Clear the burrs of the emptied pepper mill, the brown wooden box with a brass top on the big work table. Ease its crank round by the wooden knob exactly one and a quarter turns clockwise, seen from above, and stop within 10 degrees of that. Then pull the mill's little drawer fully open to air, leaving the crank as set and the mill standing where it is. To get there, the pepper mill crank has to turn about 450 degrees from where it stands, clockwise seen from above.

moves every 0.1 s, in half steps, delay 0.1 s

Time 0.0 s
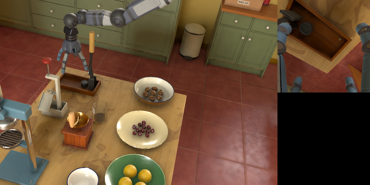C539 R435731587500600500408500538150t500414647i586500647m500586647r414500647e495659590

hold
R500494500
R500482500e500482500
R500470500e503470499
R500468500e503466499
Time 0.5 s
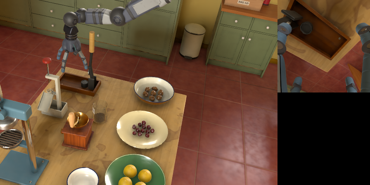C539 R435728587500600500408500538150t500414647i586500647m500586647r414500647e494657590

R500478500e503478499
hold
hold
hold
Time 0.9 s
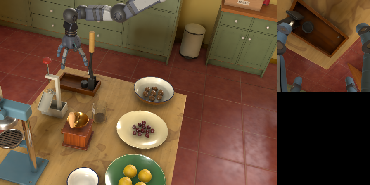C539 R435724587500600500408500538150t500414647i586500647m500586647r414500647e495652590

hold
hold
R480500483497496503500t500503500i497500500m500497500r503500500
R461498464496490507500t500506500i494500500m500494500r506500500
R451496452496488507500t500509500i491500500m500491500r509500500
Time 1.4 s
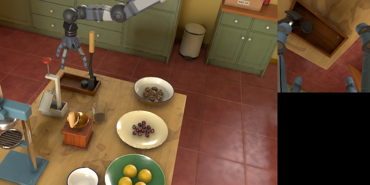C539 R434724585499600499407500537150t500415647i585500647m500585647r415500647e495652589

R449498450497488509500t500510500i490500500m500490500r510500500
R452498448498486512500t500509500i489500500m500489500r511500500
R461498447502486513500t500507500i489500500m500489500r511500500
R471496448505486516500t500506500i489500500m500489500r511500500
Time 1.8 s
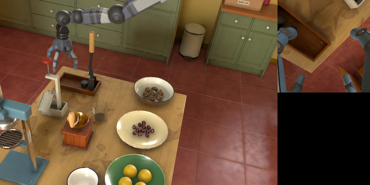C539 R423724575493600496404495528130t500427647i573500647m500573647r427500647e492651581

R485494449506486519500t500505500i489500500m500489500r511500500
R504490457506486521500t500506500i489500500m500489500r511500500
R521486461503486524500t500507500i489500500m500489500r511500500
R540486469500488525500t500508500i489500500m500489500r511500500
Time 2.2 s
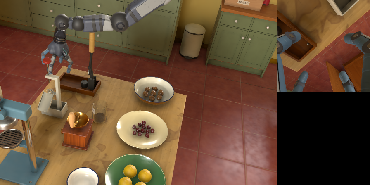C539 R419722564481598498403481518110t500434647i560500647m500560647r440500647e498657571

R551484473498490527500t500509500i489500500m500489500r511500500
R562482472496492526500t500509500i488500500m500488500r512500500
R568480468494492523500t500509500i489500500m500488500r511500500
R569474457495496515500t500509500i495500500m500495500r505500500
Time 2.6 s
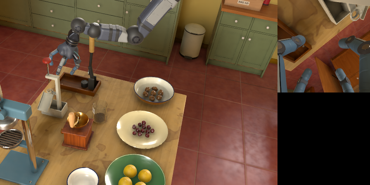C539 R429718557463593495408463511087t500444647i547500647m500547647r453500647e518671570

R566468446491498508500t500509500i495500500m500495500r505500500
R562464432489500501500t500510499
R561464423489502494500t500506499
R557462418489506490500t500505500
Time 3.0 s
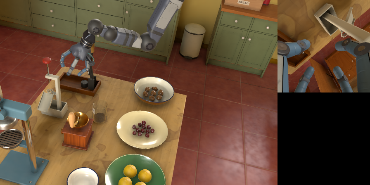C539 R443711546456589488410457511068t500456647i540500647m500540647r460500647e532677569

R554460414489506488500t500504499i493500498m500493498r507500498
R548460413490506486500t500501500i500500499m500500499r500500499
R543462415490506486500t500501500i501500500m500501500r499500500
R539464420490508486500
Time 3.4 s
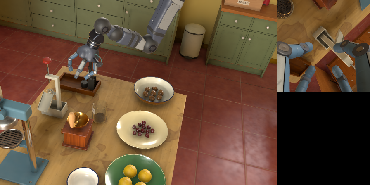C539 R455703528462591483408465518059t500461646i536500646m500536646r464500646e532677564

R533468431492508487500
R520480458
R507494485
hold
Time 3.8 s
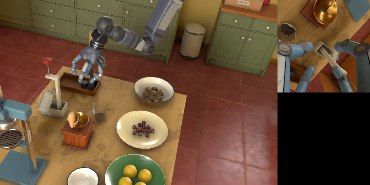C539 R462697514469593480407474524061t500461646i539500647m500538647r461500647e529674558

hold
hold
B499495506
B498485516
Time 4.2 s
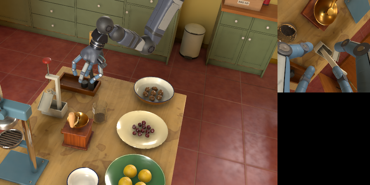C539 R462697514469593480406474524061t500461646i539500647m500538647r461500647e529674558

R498500499 B497473527
B495463538
B494455548
B494447556
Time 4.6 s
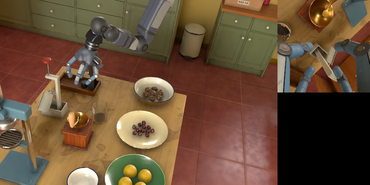C539 R456697510471593477405474515061t500461646i539500647m500538647r461500647e521674559

B494440562
B494436567
B494434570
B494433571
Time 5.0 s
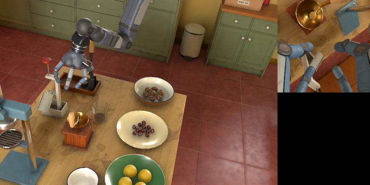C539 R445697500475593472404474497061t500461646i539500647m500538647r461500647e501674560

B494433570
B494436567
B495441562
B495448555
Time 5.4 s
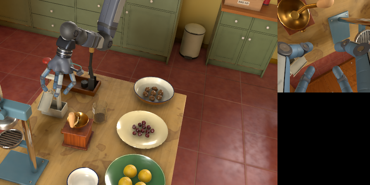C539 R436697486482593468406474477061t500461646i539500647m500539647r461500647e477674557

B495455547
B496464538
B497474528
B498485517
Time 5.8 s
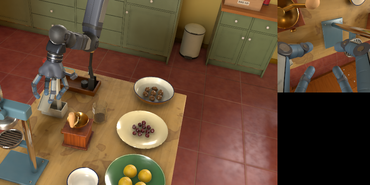C539 R432697476486593466410474465061t500461646i539500647m500539647r461500647e462674551

B498494508
B495496508
B489491518
B482484531
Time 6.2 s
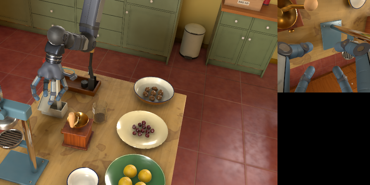C539 R432697475488593465411474462061t500461646i539500647m500539647r461500647e459674550

B476477542
B471472552
B466467562
B462463569
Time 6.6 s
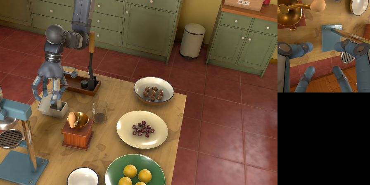C539 R433697476492593464417474450061t500461646i539500647m500539647r461500647e450674554

B460460574
B458458577
B457457578
B458457578
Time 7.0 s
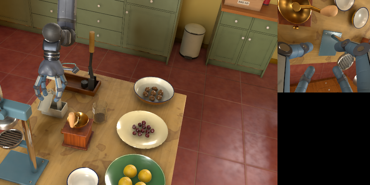C539 R434697479500593463431474433061t500461646i539500647m500539647r461500647e434674558

B460459575
B462462571
B464465565
B468469557
